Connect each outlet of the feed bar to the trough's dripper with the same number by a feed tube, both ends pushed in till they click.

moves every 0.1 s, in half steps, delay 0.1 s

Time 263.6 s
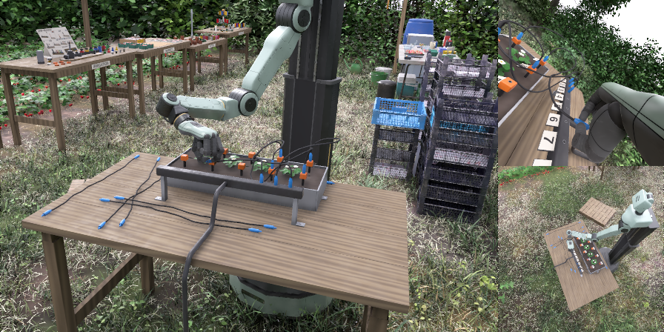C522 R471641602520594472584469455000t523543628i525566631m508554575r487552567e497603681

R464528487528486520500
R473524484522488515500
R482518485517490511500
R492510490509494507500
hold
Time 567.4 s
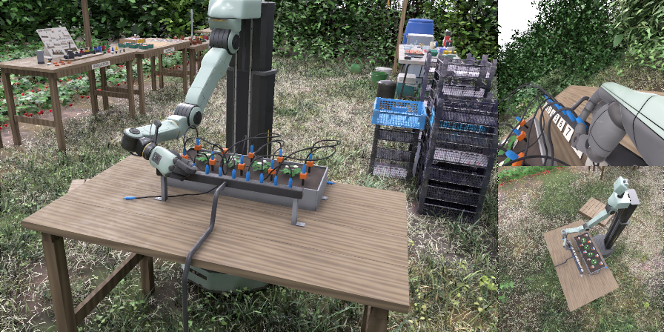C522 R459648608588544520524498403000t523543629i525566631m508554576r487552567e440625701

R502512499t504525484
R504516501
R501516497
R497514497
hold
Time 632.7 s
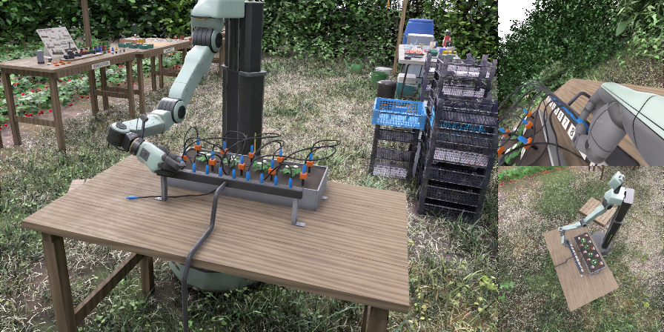C522 R448646613585544530531507405000t523542627i525565630m508554576r486551568e423620702

hold
hold
hold
R498510501
R496514501t504523488i505477483
R497516503
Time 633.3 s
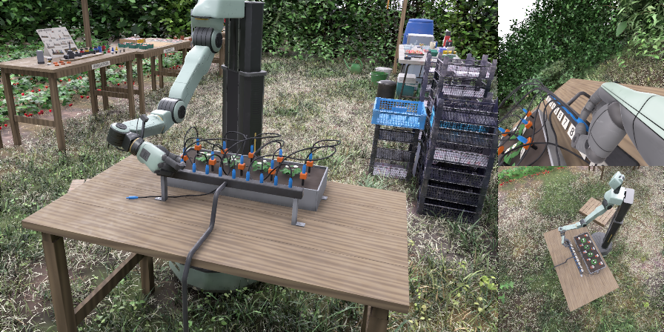C522 R448646612585544530531507405000t524542627i525565630m508554576r486551568e423620702

R497520503
R497522503
R498524505
R498528505t502524487i505477484
R498530505
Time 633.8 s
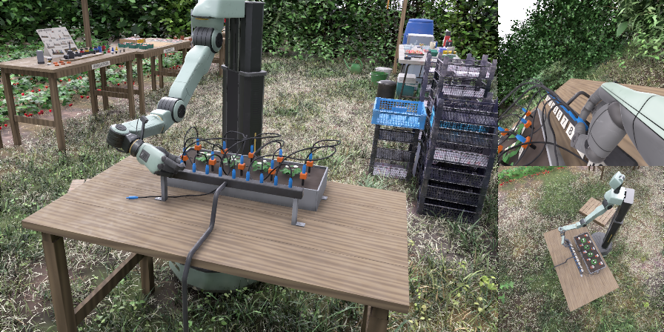C522 R447647612585544530531506405000t524542627i525566630m508554576r486551568e423620701

R496530506
hold
hold
R498522505
R497510503
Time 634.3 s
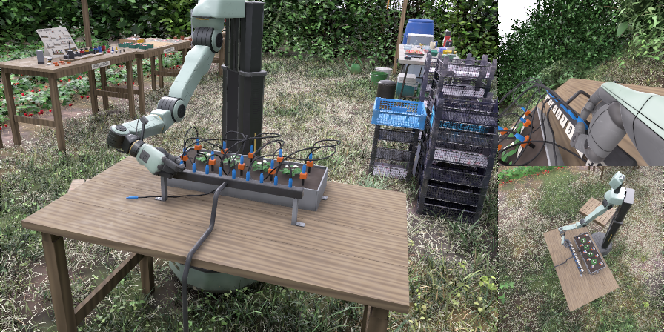C522 R447648613584545530531506405000t525542627i525566630m508554576r486551568e422620701

R501506502
R501502502
R501502502
R501502502
hold
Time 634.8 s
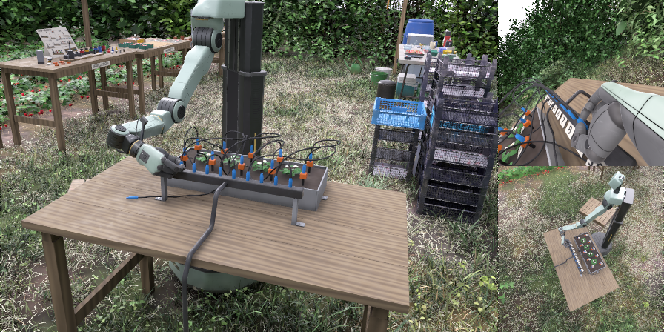C522 R447648613585544530530507405000t523543627i525566631m508554576r486551568e423620702

R501504504
R501508504
R501512504
R501516504
R501518504
R501522504
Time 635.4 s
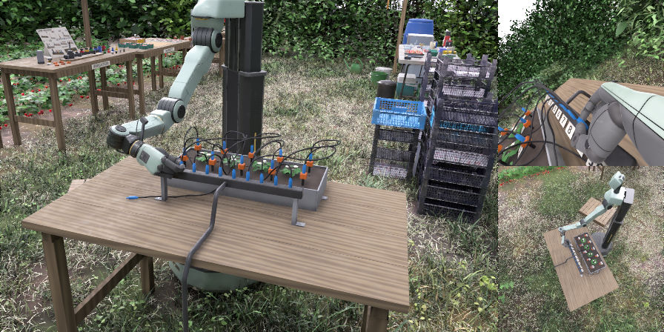C522 R447648613585544530530507405000t524543627i525566631m508554576r486551568e423620701

R502524506
R502524506
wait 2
R501518504
R503510501
R502502499
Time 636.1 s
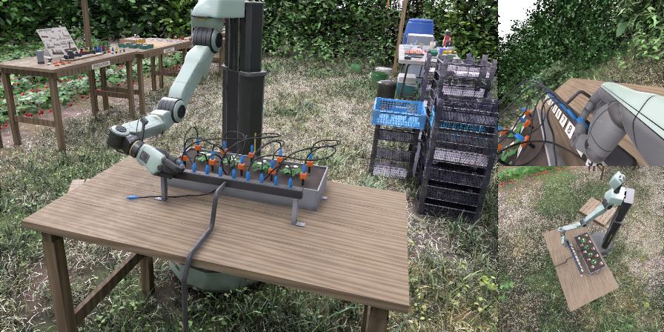C522 R447648613585544530531506405000t524543627i525566630m508554576r486551568e423620701

R502494499
hold
R504496499
hold
R502496499
R502498499
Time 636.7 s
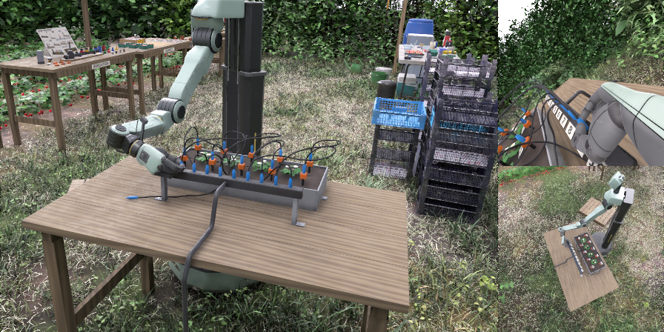C522 R447648613585543530530508405000t523543627i525566631m508554576r486551568e423620702

R502502499
R502510499
R504516501
R506518500
R502520499
R497518499
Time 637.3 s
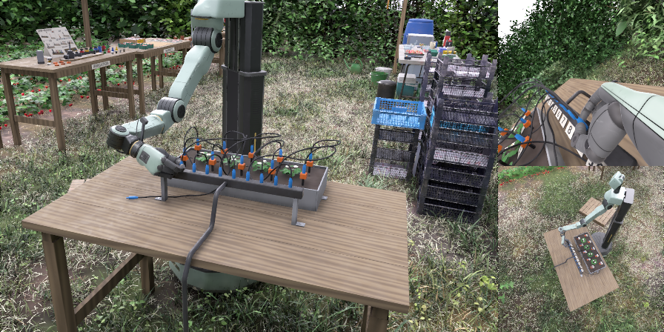C522 R447648613585544530530506405000t524542627i525566630m508554576r486551568e423620701

R499518498
R502516499
R502510499
R502506499t501518491i504482489
R502504499t500506498i501493497
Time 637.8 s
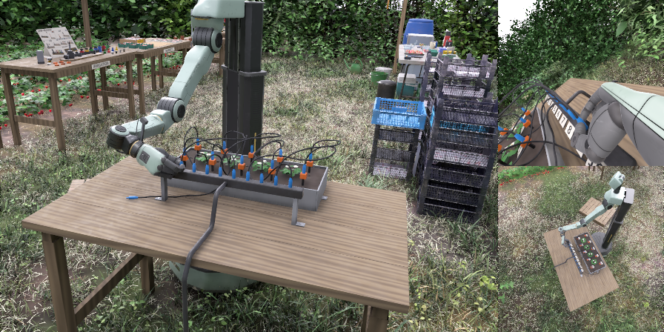C522 R447648612585544530531507405000t524542627i525566630m508554576r486551568e423620701

R504502501t501500500i500499500
R504502501t501500500i500501500
R503502501t500500499
R500502500t500500499i500501499
R495502498t500498499i500502499
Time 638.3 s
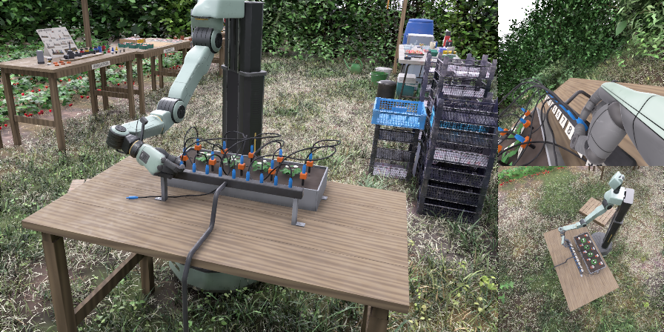C522 R447648612585544530530507405002t524540628i525567631m508554576r486551568e423620701

R485498495t500493502i499509500m500499504r500499503
R476494493t499497501i499505500m500499506r500498505
R466486489t499497501i499505500m500500507r500499506
R461480486t499499500i500503500m500500507r500499506
R461472484m500500506r500499506
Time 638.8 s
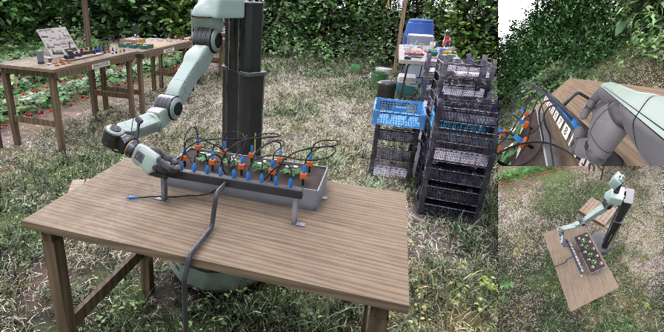C522 R442647611585543531530507405010t523535628i524574630m508553582r486549573e419615698

R464470487t499501500i500501500m500500505
R478480493t499502500r500500503
R493492498
hold
hold
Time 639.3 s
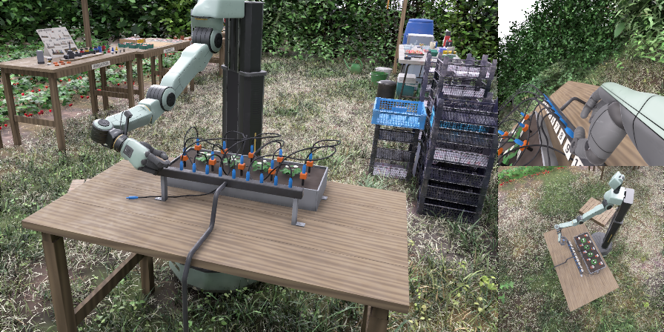C522 R435641608585543531531507405010t522535628i524577630m508553589r486549579e414605694

R494486500497502510500
R488470502495504517500
R473466507491504522500
R453470512489506529500
R434488517489508536500
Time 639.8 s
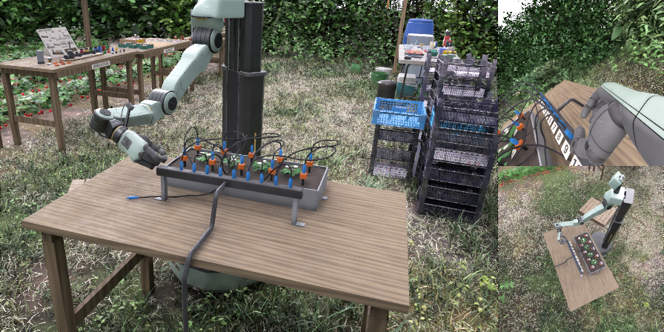C522 R431637608580554527527507404010t522535628i524577630m508553589r486549580e415611697

R423510523489508540500
R420532526487508543500
R423556527488510544500
R433570526489510546500
R440574521489508546500
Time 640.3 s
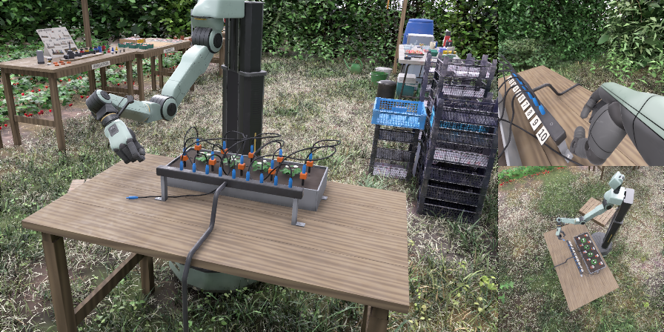C522 R410643614554583512516504401010t522535628i524577630m508553589r486549580e413620706

R450568515490508544500
R460564512491508541500
R469558509491506539500
R479550505491504535500
R486542503493504528500
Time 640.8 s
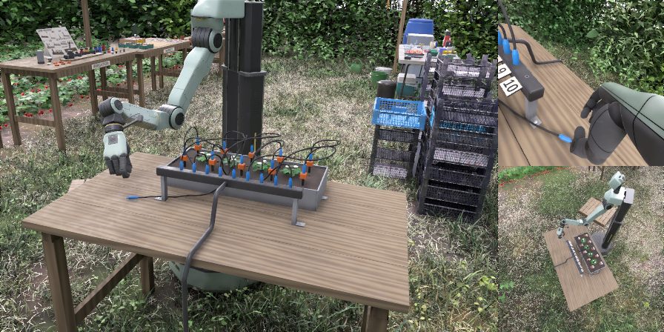C522 R394661618517598500507499400010t522535628i524577630m508553589r486549580e420633717

R490536501495502521500
R496524501496502514500
hold
hold
hold
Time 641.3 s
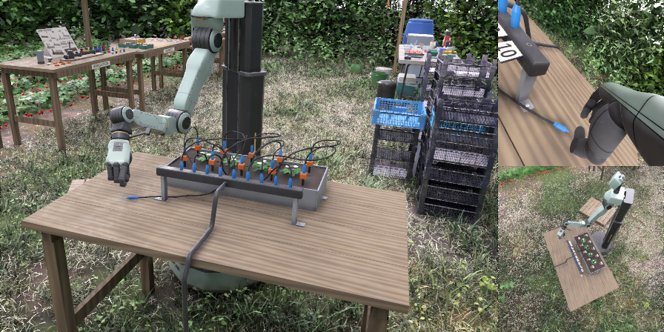C522 R391669618500600495505495400010t522535628i524577630m508553589r486549580e426638722

R511522500
R523544500
R530558500
R527558499
R515546501
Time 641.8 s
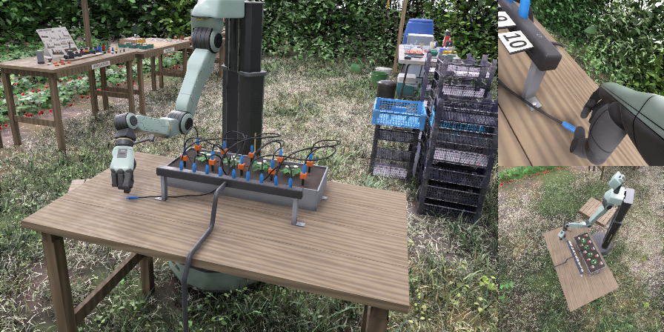C522 R395677618501600495505495400010t522535628i524577630m508553589r486549580e429640724

R504530501
R500518500
R500512500
R500508500
Rt500500501
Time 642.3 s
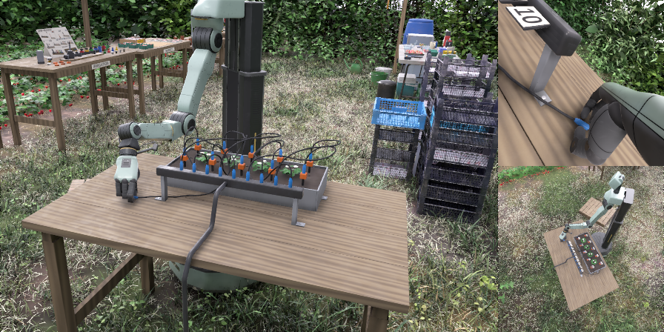C522 R397685618501600495505495400010t522536628i524577630m508553589r486549580e430641726

hold
Rt500502501i500497500
Rt500504501i500495501
hold
Ri500495500
Rt500502500i501495500
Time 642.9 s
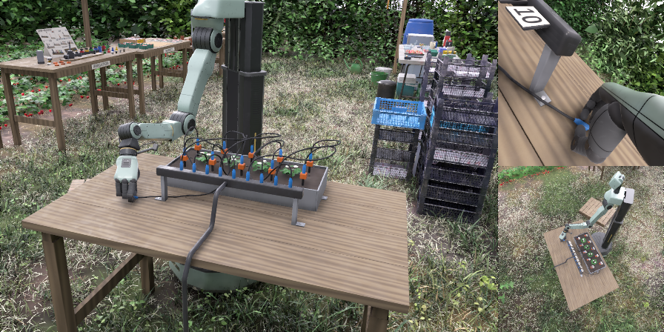C522 R397685618500600495505495400004t522539628i524572631m508553589r486549580e430641726

Ri501495500
Rt500502501i500496501
Rt500499500i500499500
R499508503500500500500t500502499i500498499m500500498r500500498
Rt501505497i501496497m500500496r500500496
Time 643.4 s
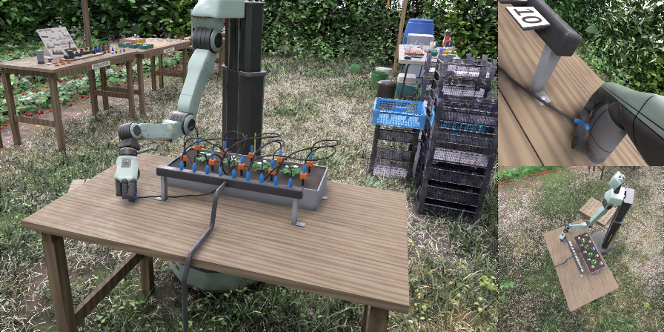C522 R397685618500600495505495400001t522540628i525567630m508553589r486549580e430641726

Rt501506498i501495497
Rt501507498i501494498m500500496r500500497
Rm500500496r500500497
Rm500500496r500500497
Rm500500496r500501497
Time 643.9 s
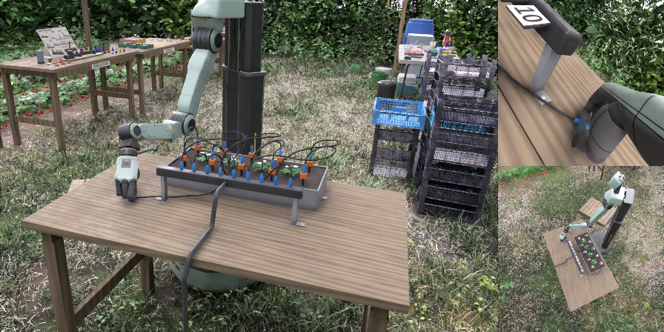C522 R397685618500600495505495400000t522542627i525566630m508553582r486549574e430642726

R501502502t501512495i502489494m500500496r500501497
R501496502t503519490i504482489m500501497r500501497
R500486500t503522488i504479486m500501498r500501497
R500476500i505478486m500501498
R501470504500496500500t504522488r500501498
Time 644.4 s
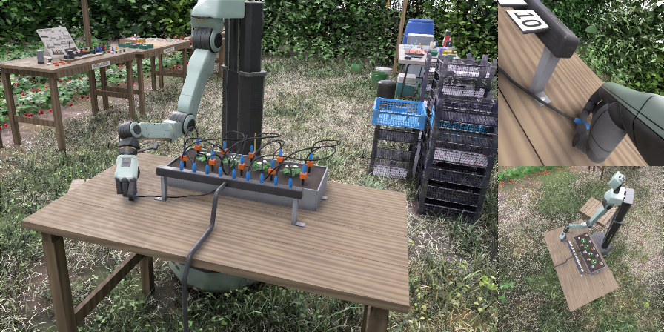C522 R397683618500600495505495400000t522543627i525566630m508554577r486550569e430642726

R501464510499488498500r500501499
R505458520499480496500i505478485
R509454533499472496500
R513448544498466494500
R516442552496462495500
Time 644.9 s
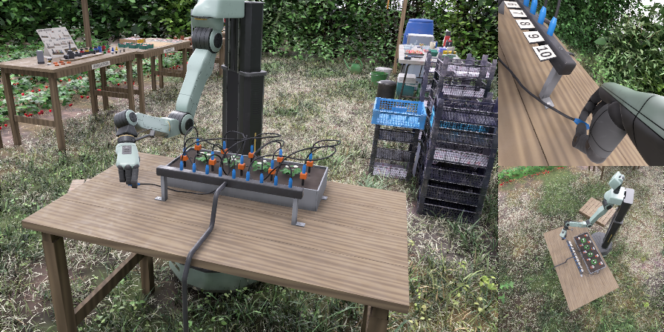C522 R399673622503600494520493402000t522543627i525566631m508554576r486551568e428641726

R523438553492460496500
R530434549492458496500
R543434532492458496500
R554438504493458498500
R559450475496458501500
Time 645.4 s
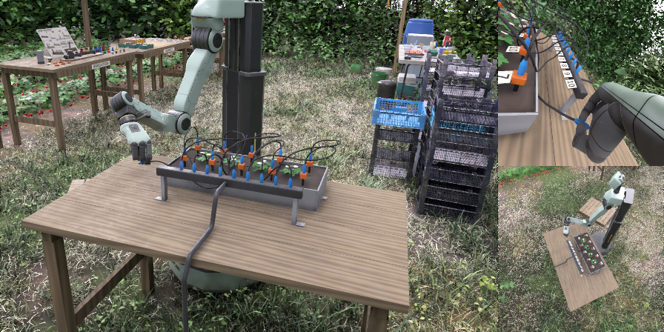C522 R407656635508599488554486417000t522543627i525566631m508554576r486551568e425641728

R555464451499458503500
R548478438501460504500
R539488435504462505500
R529496439504464505500
R521502446506468506500
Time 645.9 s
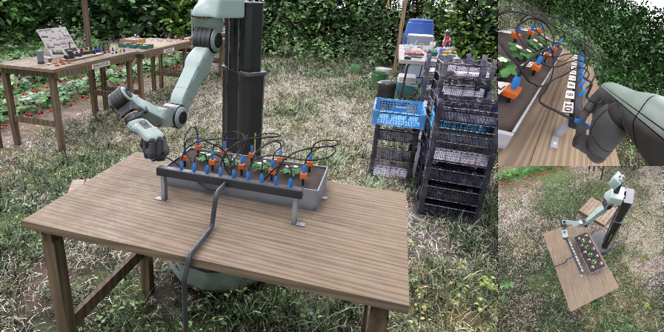C522 R421647620508599492584488447000t522543627i525566631m508554576r486551568e423629710

R514508457506476506500
R507510466506484504500
R500510477503490503500
hold
hold
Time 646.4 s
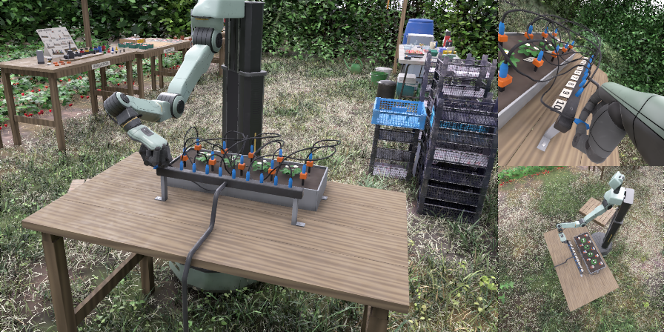C522 R424650611505600499593495463000t522543627i525566631m508554576r486551568e423613696

hold
hold
hold
R501508497t504520489i505479485m500500499
R503514497t503516492i504483488r500500499
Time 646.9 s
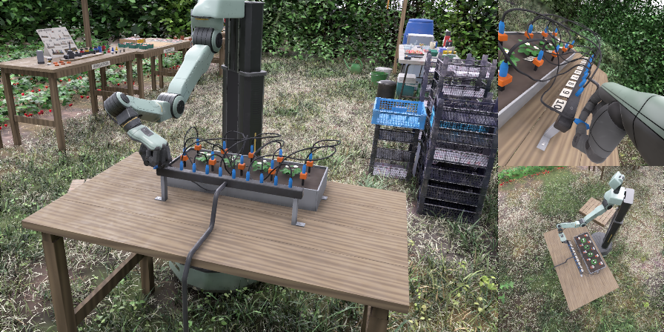C522 R424650611505600498593494462000t522543627i525566631m508554576r486551568e423613696

R501512497t502513495i503486491
R499508498t502511496i503488492
R499508498t502510496i502489493
R500510500t502509497i501490494
R501512502t502508497
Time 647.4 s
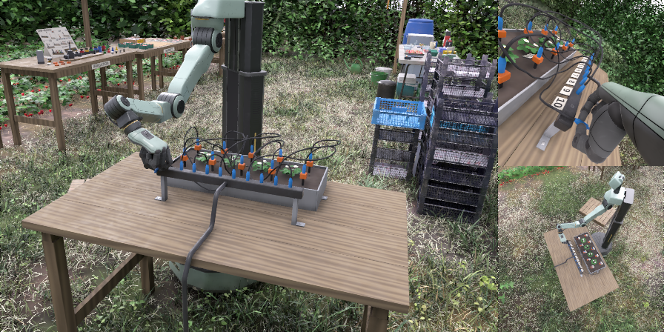C522 R424652610505600498593494462000t522543628i526566631m509554575r486551567e423613695

R501514502t502507498i502491495
R501516504
R501516504t502507498
Rt502507498i501492495
hold
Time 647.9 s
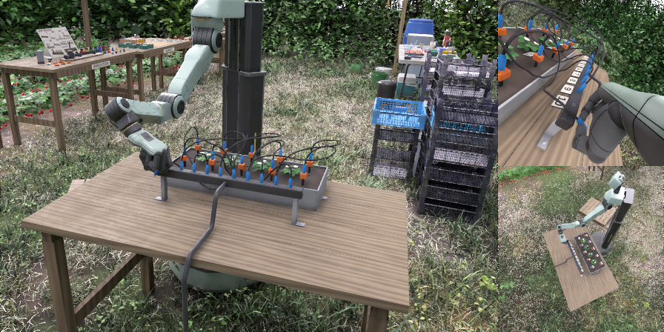C522 R424654610505600498592495462000t522542628i525566631m509554575r486551567e423613696

hold
hold
R501508502t503513495i503487492m500499502r500500502
R501512502t504521490i504480487
R501516502t505524488i505478485m500500501r500500501
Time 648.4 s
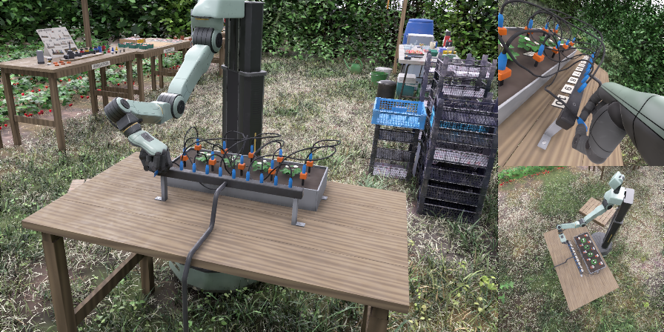C522 R424654610505600498593494462000t522542628i525566630m509553576r486551568e423614696

R501518504i505478484
R501516504i505477484m500501499r500500499
R501514504
hold
R501510502
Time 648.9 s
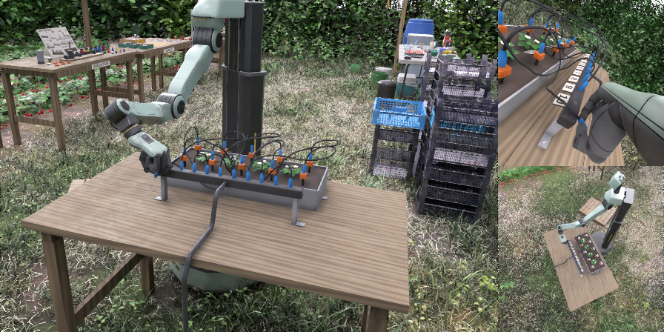C522 R424656610505600498593494462000t521543628i525567631m508554576r486551568e423614696

R499500496
R497486491
R496468489
R497454491500502500500
R497452497503510497500
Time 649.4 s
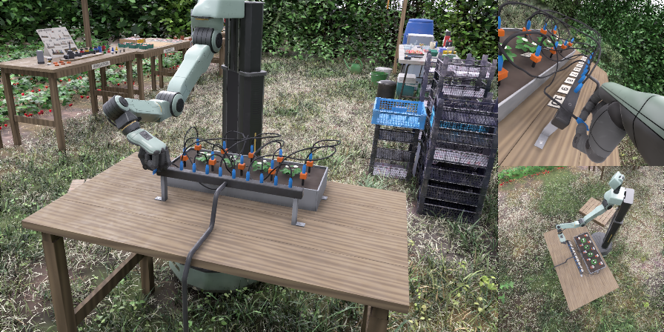C522 R423651608505600499592495462000t522543628i525566631m508554576r486551568e422611694

R496458506507518491500
R488462513512526487500
R479464518515532482500
R472466529518534479500
R465470538521532476500
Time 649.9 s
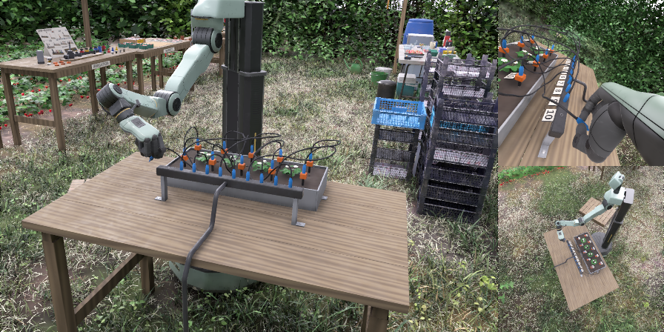C522 R420639611517598506580490441000t522543628i525566631m508554576r486551568e419611695

R467472544522532471500
R474470545523530469500
R497466535522526467500
R521468518524524466500
R533492491526520465500
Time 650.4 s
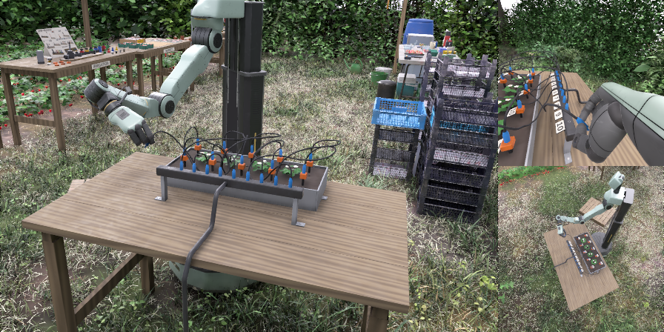C522 R417630623547586517556485419000t522543628i525566631m508554576r486551568e412615703

R531516468526518465500
R523534462528516465500
R512542468529516467500
R507544478525514470500
R505540485523512475500
